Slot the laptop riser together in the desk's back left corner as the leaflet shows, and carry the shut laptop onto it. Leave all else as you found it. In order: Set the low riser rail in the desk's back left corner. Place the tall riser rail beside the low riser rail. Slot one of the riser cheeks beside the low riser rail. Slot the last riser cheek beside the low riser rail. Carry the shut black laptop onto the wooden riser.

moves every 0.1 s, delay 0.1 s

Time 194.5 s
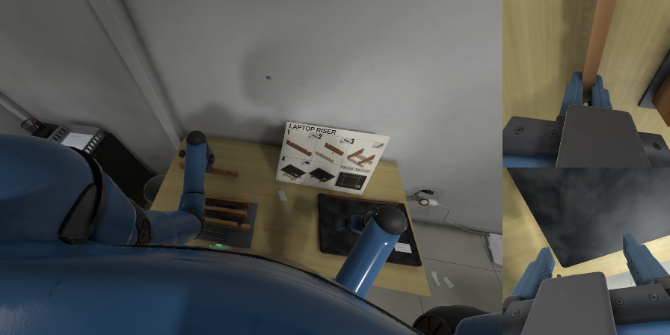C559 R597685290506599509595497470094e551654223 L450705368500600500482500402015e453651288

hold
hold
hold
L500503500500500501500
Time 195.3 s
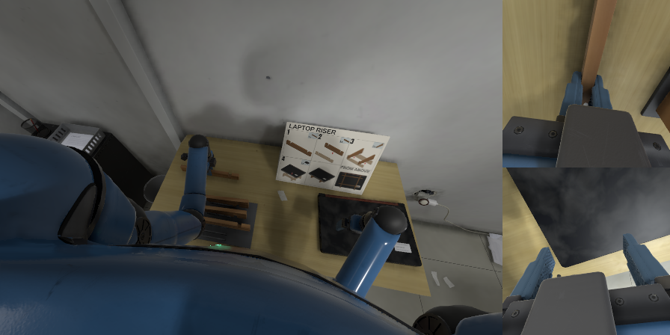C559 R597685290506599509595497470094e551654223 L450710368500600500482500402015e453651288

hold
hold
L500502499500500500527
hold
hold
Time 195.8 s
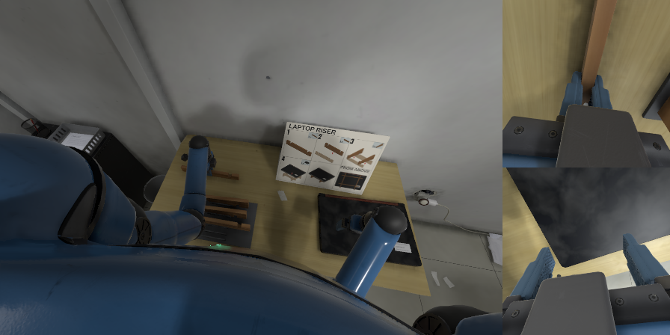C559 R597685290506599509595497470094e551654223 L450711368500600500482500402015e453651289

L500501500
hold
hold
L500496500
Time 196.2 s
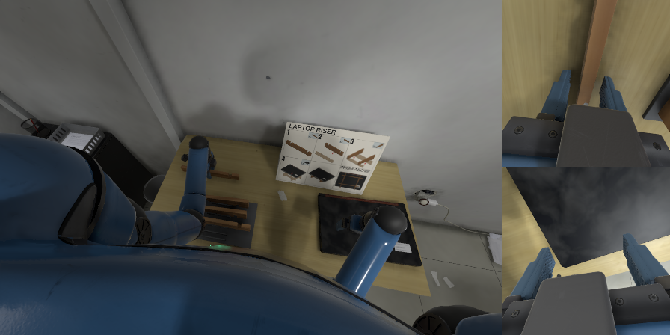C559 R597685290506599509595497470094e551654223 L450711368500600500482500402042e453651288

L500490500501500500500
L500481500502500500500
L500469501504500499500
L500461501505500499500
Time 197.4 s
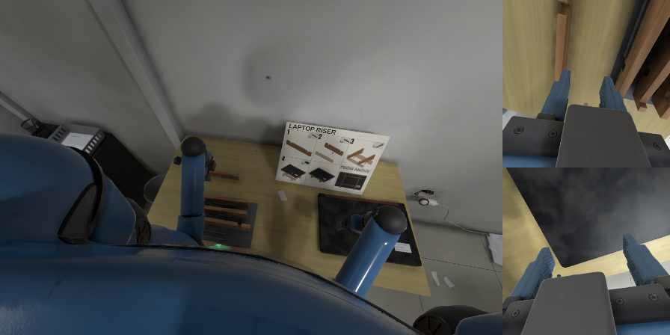C559 R597685290506599509595497470094e551654223 L457684349501599511482511402042e454654267

L516501449498500500500
L517501448497500500500
L517502449496500500500
L515502451496500500500
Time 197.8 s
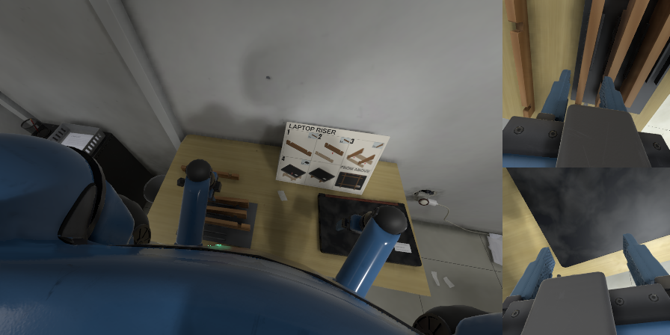C559 R597685290506599509595497470094e551654223 L464685326501600509482509402042e451653246

L514501454496500500500
L512501463
L508501476498500500500
L504501488
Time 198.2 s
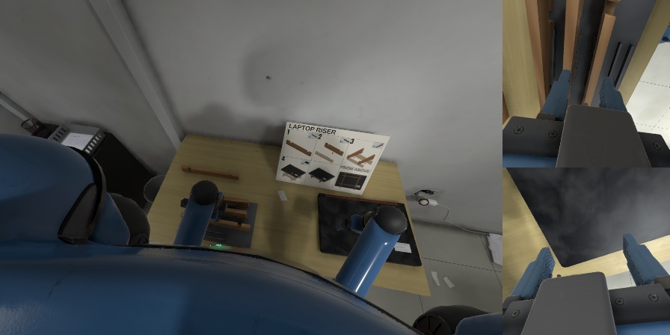C559 R597685290506599509595497470094e551654223 L470685306500600505482505402042e441648232

hold
L501500499499500499500
hold
L500500500
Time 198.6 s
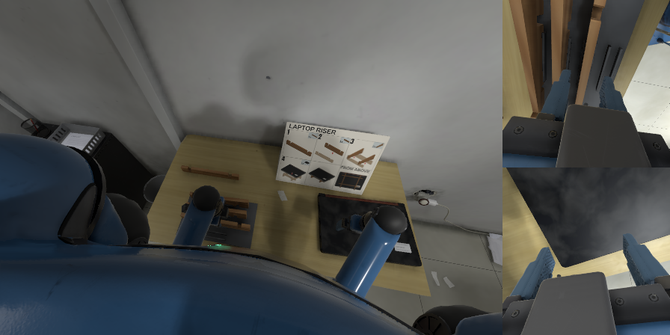C559 R597685290506599509595497470094e551654223 L471685303501600503482503402042e439647230

L498502501
L496505501
L492510501499500501500
L488517503498500501500
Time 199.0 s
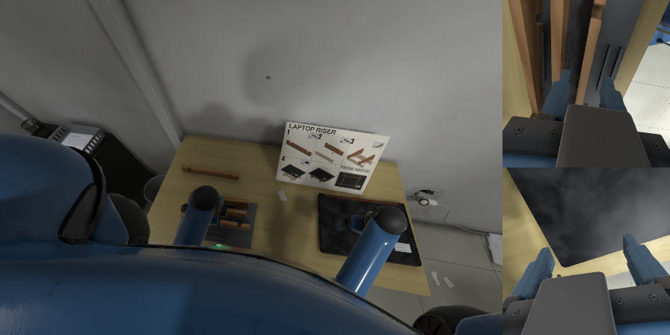C559 R597685290506599509595497470094e551654223 L470686303501600503482503402042e440647230

L488522503498500500500
L489524502
L492523502499500500500
L495520501
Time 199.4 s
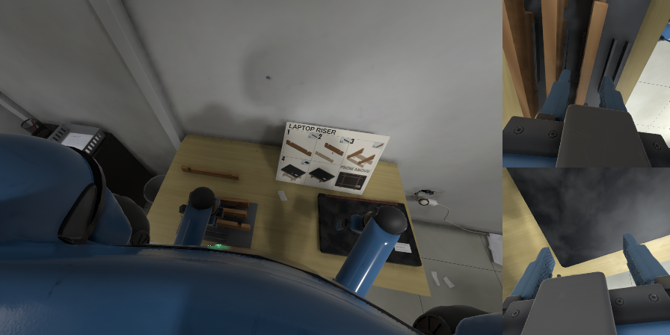C559 R597685290506599509595497470094e551654223 L465695304501600500482501402042e444647228

L498515500
L499511500
L500507500
L500503500
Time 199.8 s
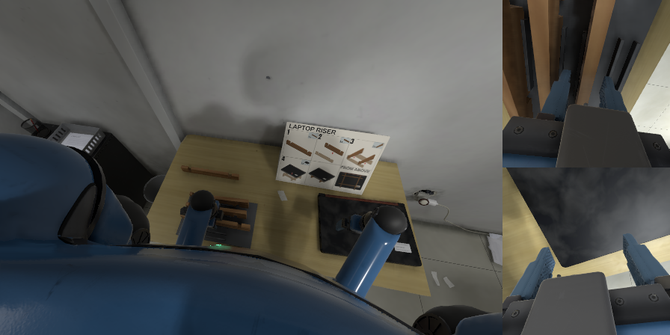C559 R597685290506599509595497470094e551654223 L464703305501600500482500402042e445646227

hold
hold
L500500500500500501460
L500500500500500500460
L500499500500500500460
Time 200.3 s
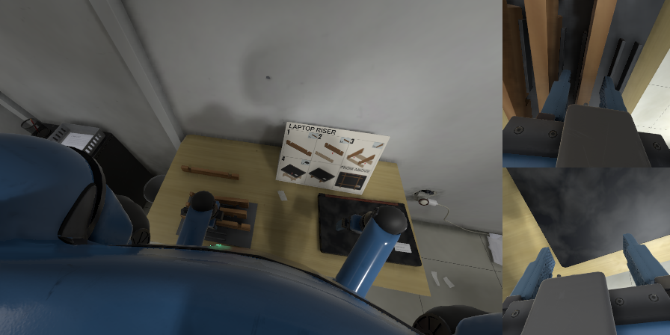C559 R597685290506599509595497470094e551654223 L464704305500600500482500402042e445646227

hold
L500500500500500500472
hold
hold
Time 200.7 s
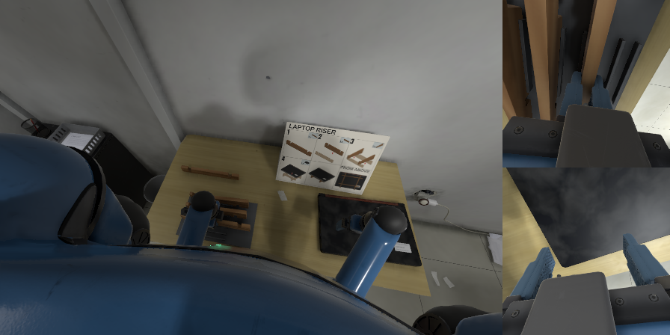C559 R597685290506599509595497470094e551654223 L464703305500600500482500402015e445646227

hold
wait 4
L500494500
L500486500
L500477500501500500500
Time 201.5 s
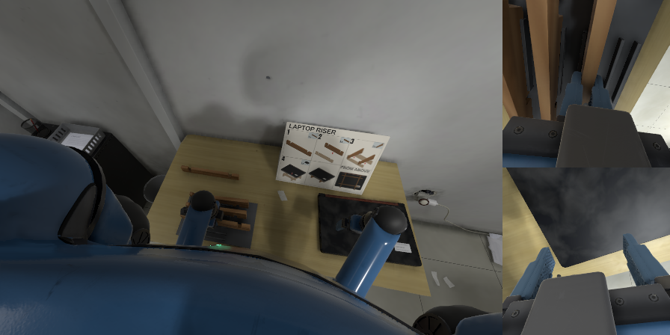C559 R597685290506599509595497470094e551654223 L464702305500600500482500402014e445646227

L500470501503500500500
L500463501505500499500
L500460504506500499500
L499467519506500499500
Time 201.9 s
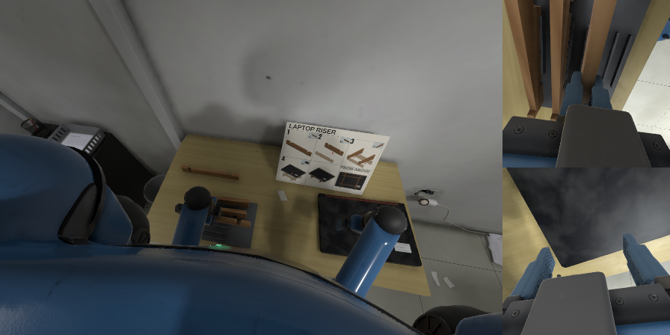C559 R597685290506599509595497470094e551654223 L464688305501600505482506402014e445646226

L498477535506500499500
L497488548505500499500
L497497554503500499500
L496500555502500500500
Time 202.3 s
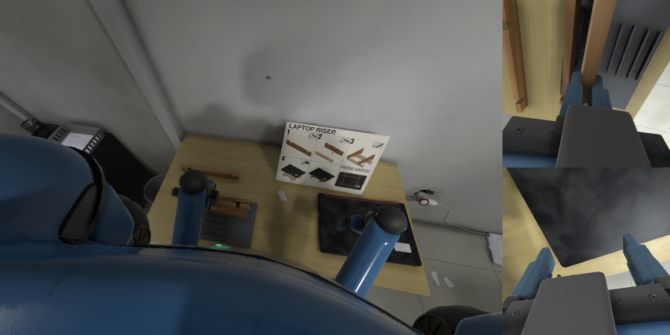C559 R597685290506599509595497470094e551654223 L463679322503599513482513403014e449651238

L495499555503500500500
L495499554
L496499553
L496499554500500500500
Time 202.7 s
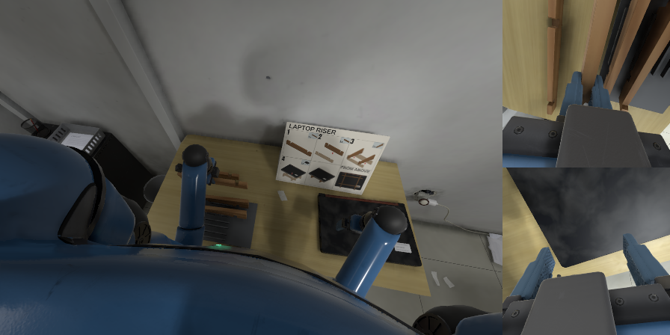C559 R597685290506599509595497470094e551654223 L461680346503599515482516403014e454654261

L496499554499500500500
L496499553498500501500
L496499553497500501500
L496499553497500501500
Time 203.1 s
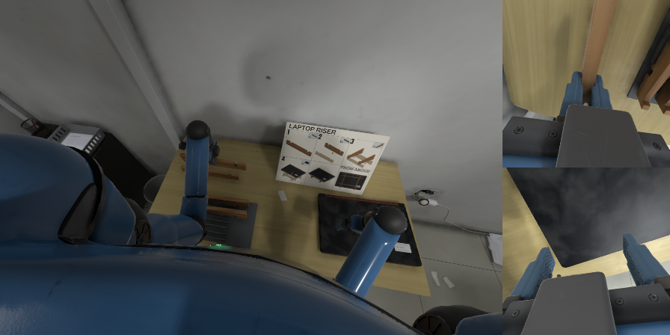C559 R597685290506599509595497470094e551654223 L459680369503599512482512402014e455652285

L496499552496500501500
L496501552495500501500
L496505551495500501500
L496517543495500501500
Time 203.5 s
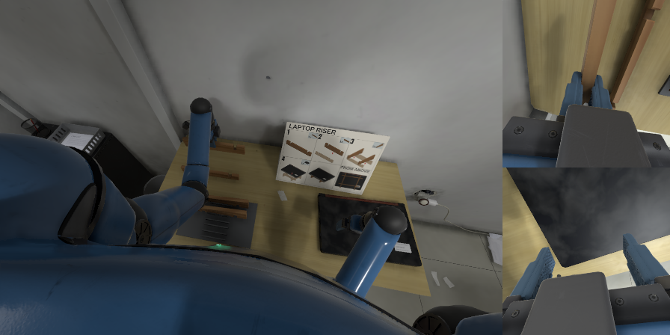C559 R597685290506599509595497470094e551654223 L458680393501600505482505402014e455642309

L497529535496500501500
L498537520
L500540507
L500534500
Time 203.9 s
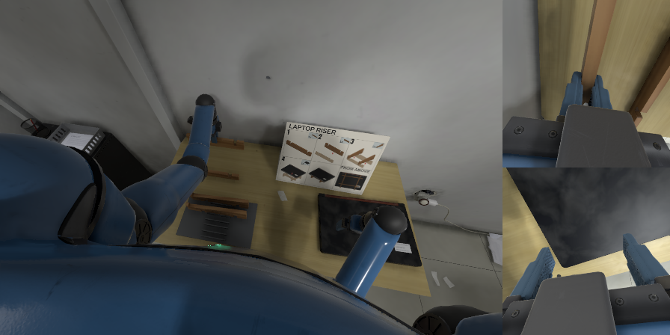C559 R597685290506599509595496470094e551654223 L456694405500600499482499402014e455630325

L501522498
L501510498
hold
hold
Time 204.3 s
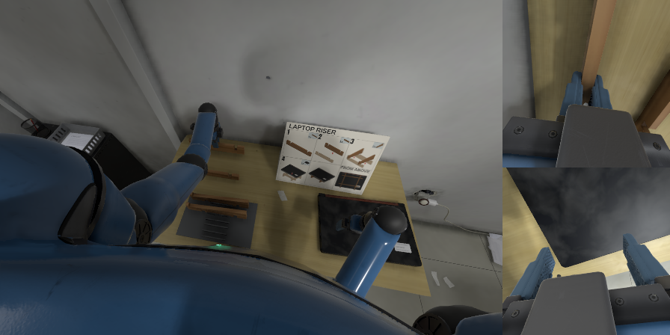C559 R597685290506599509595497470094e551654223 L457702405500600500482500402014e455629327

L501504499
L501507499
L501508499
L500507500
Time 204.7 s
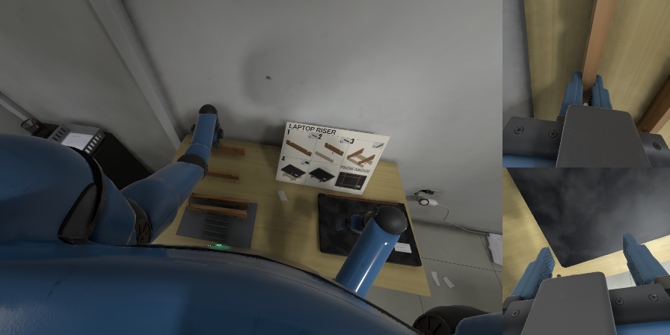C559 R597685290506599509595497470094e551654223 L457704405500600500482500402014e455629327

L500504500
hold
hold
L500502499500499500528
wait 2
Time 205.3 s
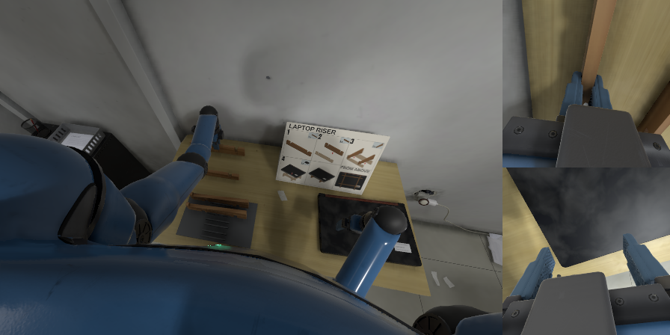C559 R597685290506599509595497470094e551654223 L457706405500600500482500402014e455628328

hold
hold
hold
hold
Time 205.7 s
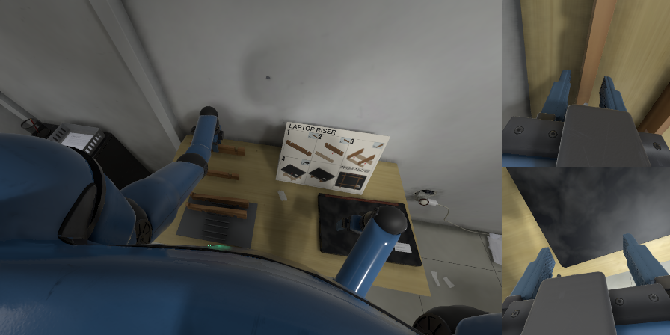C559 R597685290506599509595497470094e551654223 L457706405500600500482500402042e455628327

hold
L500496500
L500491500
L500482500
L500471500
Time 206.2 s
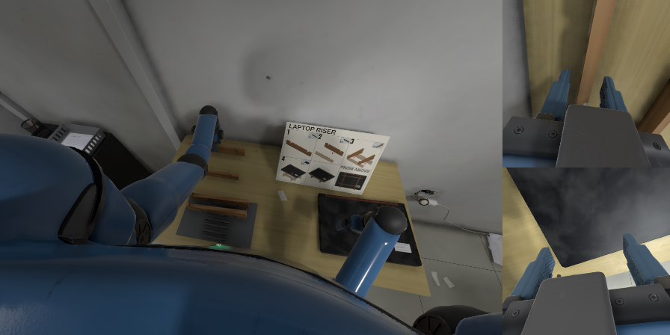C559 R597685290506599509595497470094e551654223 L457704405500600500483500402042e455629327

L500465497
L502463491
L505469480
L508480466501501500500
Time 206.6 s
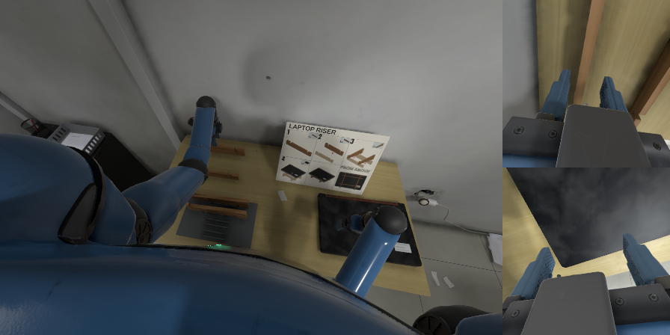C559 R597685290506599509595497470094e551654223 L457690403500600500483501402042e455632323

L511491456
L512498451501500500500
L512501450502500499500
L512502450502500499500
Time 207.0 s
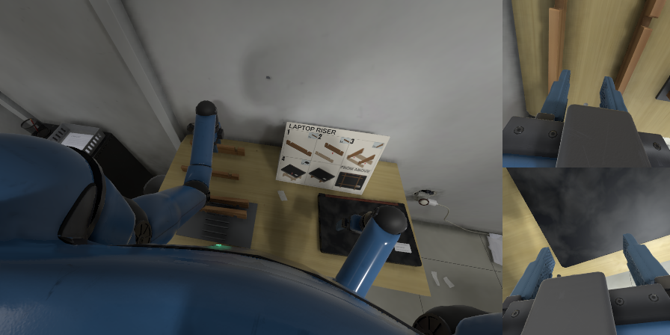C559 R597685290506599509595497470094e551654223 L461684386500600503482503402042e456643307

L513502450502500499500
L512501451503500499500
L512501451503500500500
L512501450502500500500
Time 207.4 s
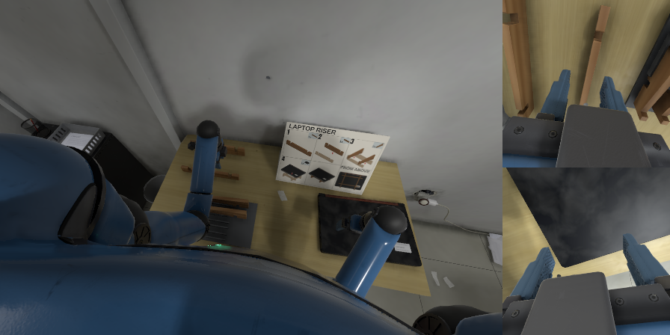C559 R597685290506599509595497470094e551654223 L467685365502600508482508402042e456652285

L512502450
L512502451500500499500
L512501454
L510501458
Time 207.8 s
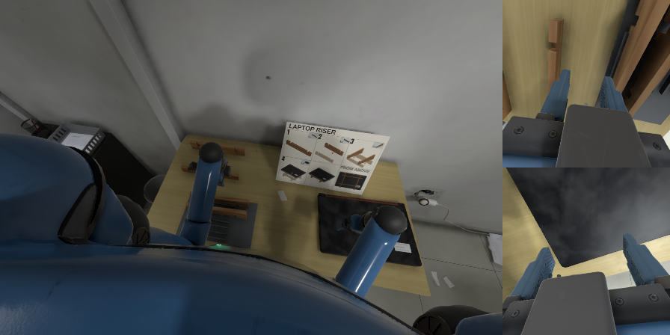C559 R597685290506599509595497470094e551654223 L472685343502599510482510402042e454654264

L508501466
L505501478
L502500489
L501500496
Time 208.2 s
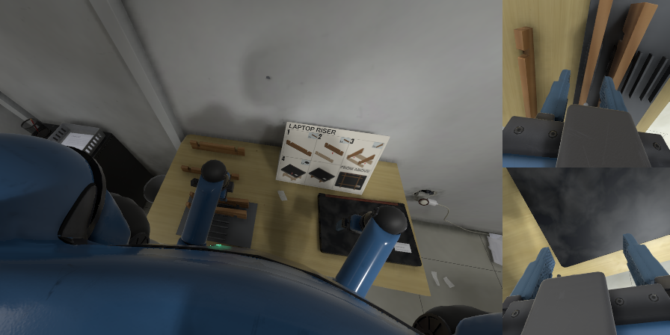C559 R597685290506599509595497470094e551654223 L475685328502599510482510402042e449653250

hold
hold
hold
L496505502499500500500
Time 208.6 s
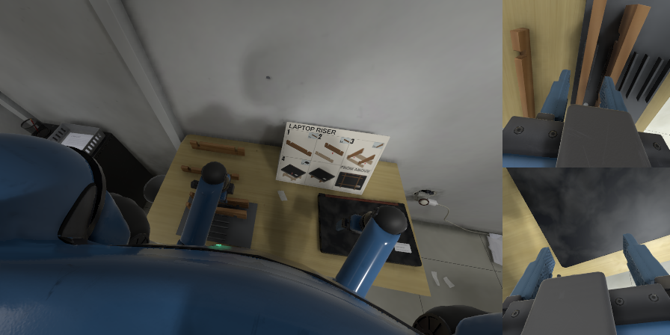C559 R597685290506599509595497470094e551654223 L475685327502600510482510402042e449653250

L491511503497500501500
L487519504495500501500
L485526505494500501500
L488528504495500501500
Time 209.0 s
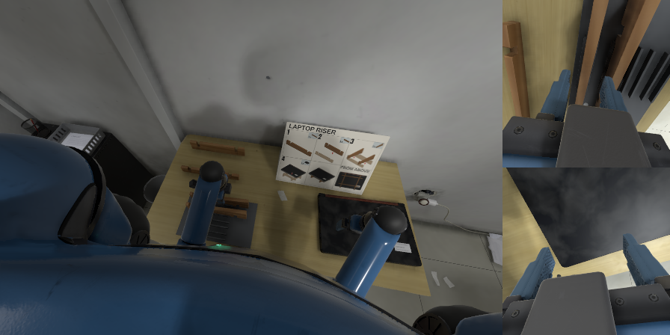C559 R597685290506599509595497470094e551654223 L471692328501600504482504402042e450654251

L493525502497500501500
L497519500
L499513499
L500507499500500500500
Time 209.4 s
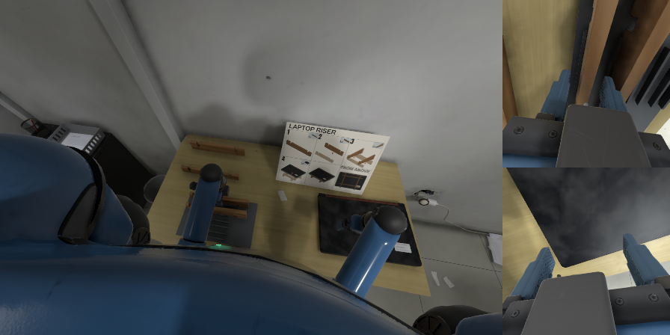C559 R597685290506599509595497470094e551654223 L468702329500600500482500402042e451654252

L500502500
hold
L500500500500500500460
L500500500500500500460
L500499500500500500460
L500499500
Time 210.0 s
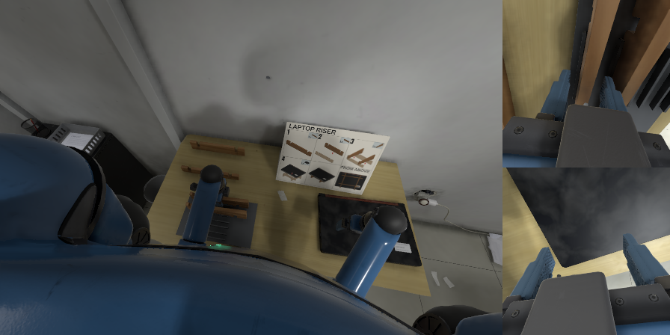C559 R597685290506599509595497470094e551654223 L468703329500600500482500402042e451654252

L500500500500500500460
hold
hold
hold
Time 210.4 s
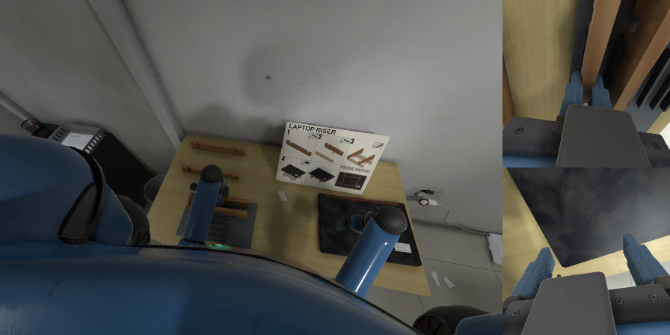C559 R597685290506599509595497470094e551654223 L468703329500600500482500402014e451654252

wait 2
L500494500
L500487500
L500479501502500500500
L500472501504500499500
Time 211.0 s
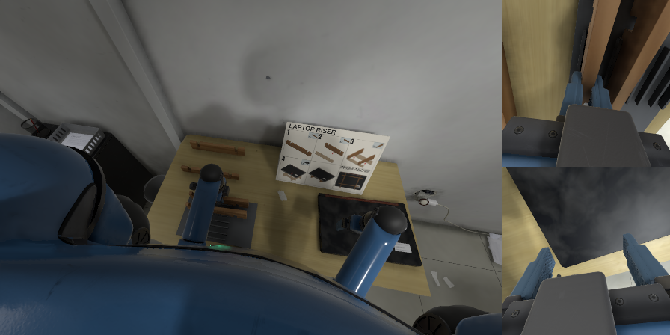C559 R597685290506599509595497470094e551654223 L468701329500600500482500402014e451654252

L500465502507500499500
L500461503509499498500
L496466509509495498500
L491475516507490498500
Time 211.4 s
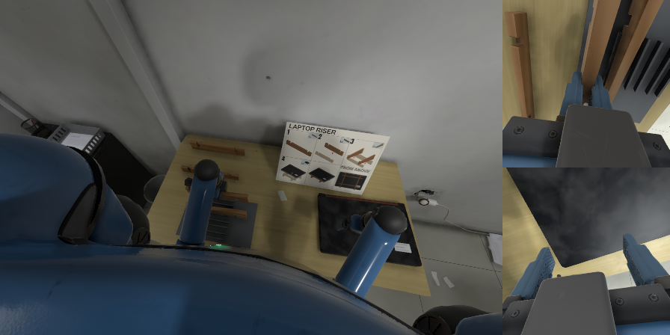C559 R597685290506599509595497470094e551654223 L468686330502599510483510402014e451653250

L487486521504486498500
L484494524502484498500
L483499525501483498500
L483500525500482498500
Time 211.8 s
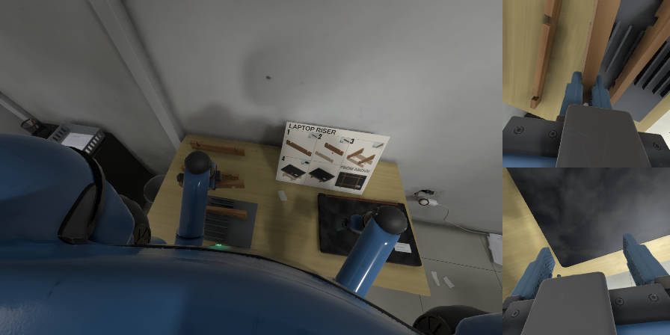C559 R597685290506599509595497470094e551654223 L463679339503598517502517402014e453654256

L484499524500482498500
L484499524500482498500
L484499524500482498500
L483499524499483498500
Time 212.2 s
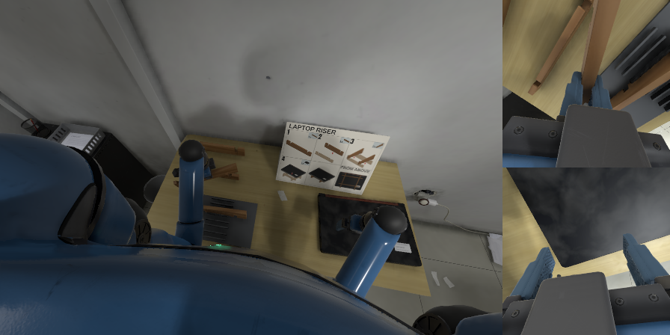C559 R597685290506599509595497470094e551654223 L456679350501598518530516406014e454654267

L483499524499483498500
L484499524499482498500
L484499524498482498500
L484499523498483498500
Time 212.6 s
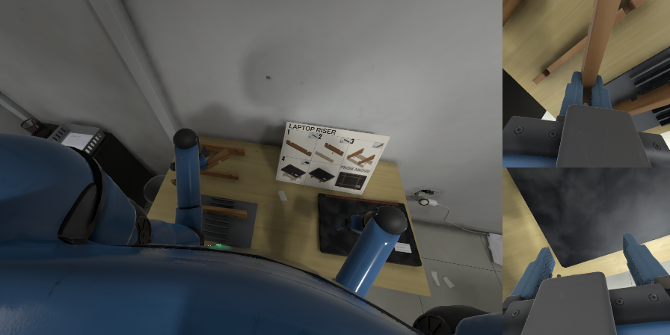C559 R597685290506599509595497470094e551654223 L449679360500599516555513417014e453653278

L484499523498483498500
L484499523498483498500
L484499523497483499500
L484499523497482499500
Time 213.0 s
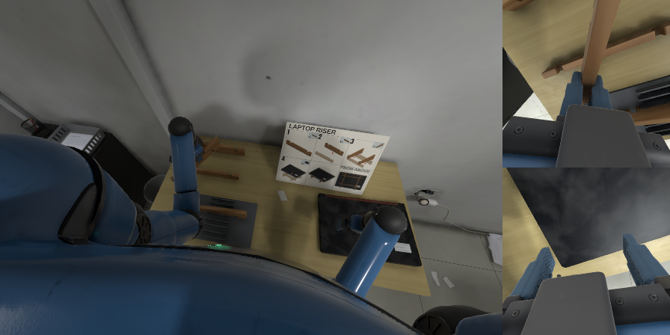C559 R597685290506599509595497470094e551654223 L441679371499599512575508434014e451650290

L484499523497482499500
L484499523497483499500
L484501523497483499500
L484504522496483498500
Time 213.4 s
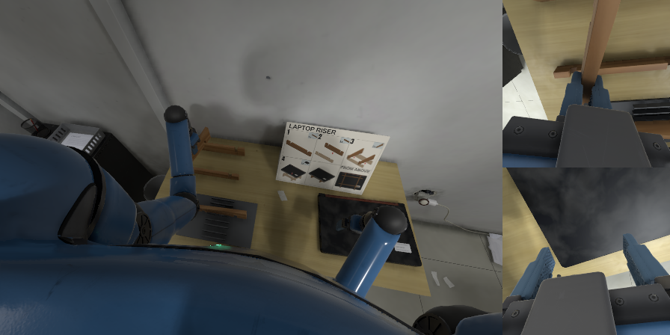C559 R597685290506599509595497470094e551654223 L435680381499600506590504457014e447645303

L486510520497485498500
L489515517498487499500
L493516510498492500500
L497513504499497500500
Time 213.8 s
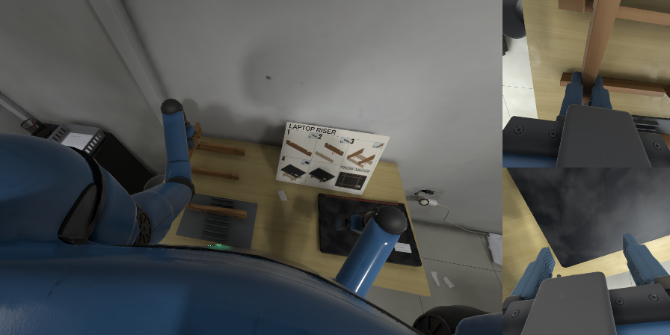C559 R597685290506599509595497470094e551654223 L428684390500600500598500479014e444639313

hold
L500501499
hold
hold
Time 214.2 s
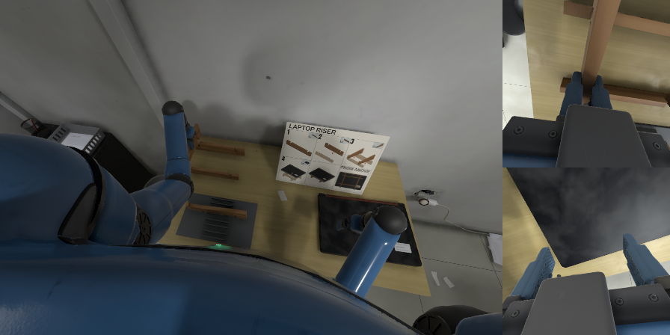C559 R597685290506599509595497470094e551654223 L428688391500600500598500481014e443638314

L501503500501499500500
L501508500
L501510499
L500510499
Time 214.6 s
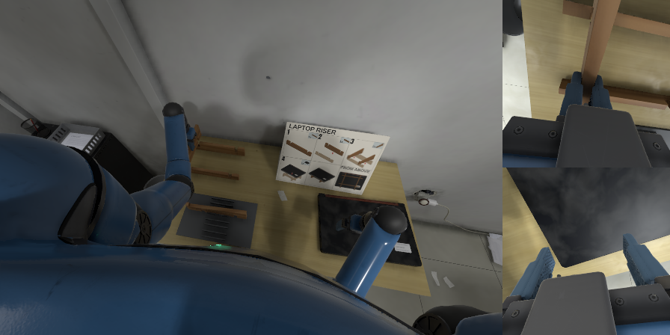C559 R597685290506599509595496470094e551654223 L428690391500600500598500482014e444639313

L500511499
L500512500
L500512500
L500512500
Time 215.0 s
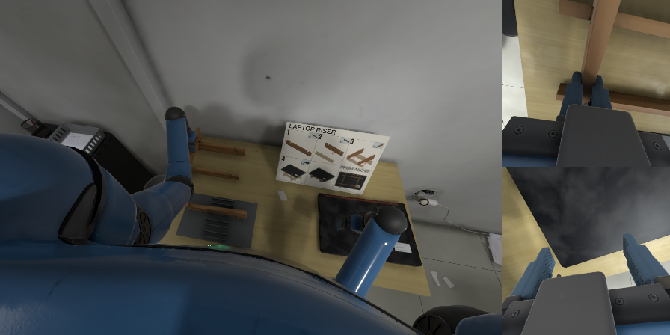C559 R597685290506599509595497470094e551654223 L428695391500600500598500482014e444639313

L500511500
L500511500
L500511499
L500511499
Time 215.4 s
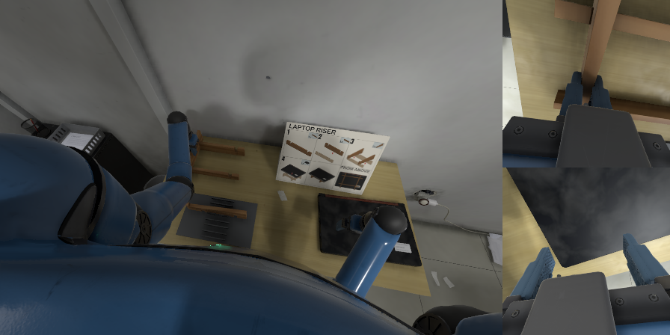C559 R597685290506599509595497470094e551654223 L428701391500600501598500482014e444639313

L500511500
L500508500
L500504500
hold
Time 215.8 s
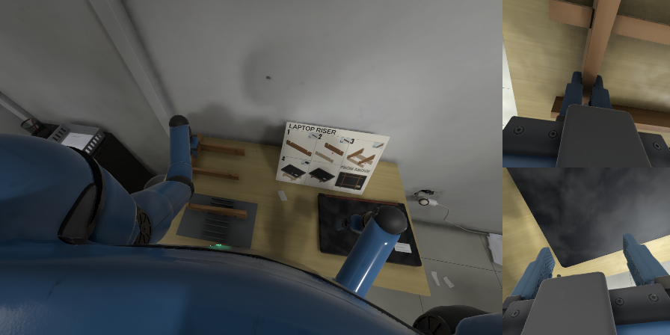C559 R597685290506599509595497470094e551654223 L428705391500600500598500482014e444639313

hold
hold
L500503500500500500528
hold
hold
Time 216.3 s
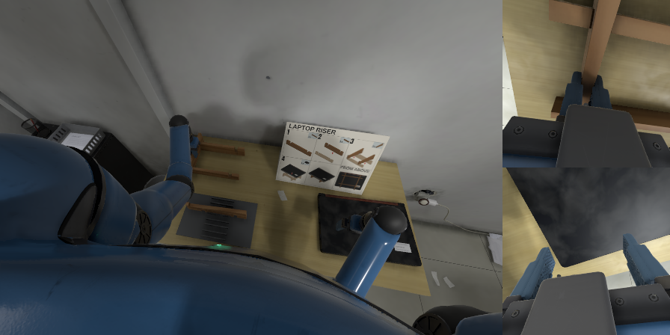C559 R597685290506599509595497470094e551654224 L428705392500600500598500482014e443639314

hold
L500500500
hold
L500496499
